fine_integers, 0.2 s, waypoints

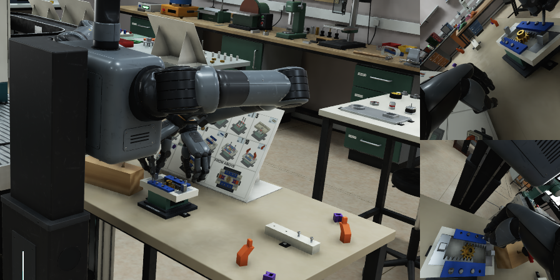R 258 29 116, -1 1 -100, -94 33 1, 0, tips 18 41 123, 24 55 126, 6 57 125, -13 41 61. L 445 60 46, 0 0 -100, 9 100 0, 19, tips 17 -29 123, 25 -64 125, 6 -64 125, -13 -41 67. Base. Camera -892 -1221 734, 71 64 -29, 69 -72 8
25785,2928,11598,-18197,25586,260,0,1759,4107,12298,2417,5517,12627,560,5671,12494,-1330,4096,6070,44473,6041,4556,-1380,-31379,-64,1854,1695,-2917,12326,2505,-6404,12466,560,-6439,12493,-1313,-4053,6652,0,0,0

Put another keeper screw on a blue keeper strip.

25807,2944,11294,-18201,25584,262,0,1815,4587,12125,2405,5323,12553,560,5312,12366,-1317,4054,6096,44474,6034,4556,-1380,-31380,-67,1893,1700,-2877,12313,2473,-6462,12469,560,-6433,12496,-1328,-4074,6662,2,-3,-2
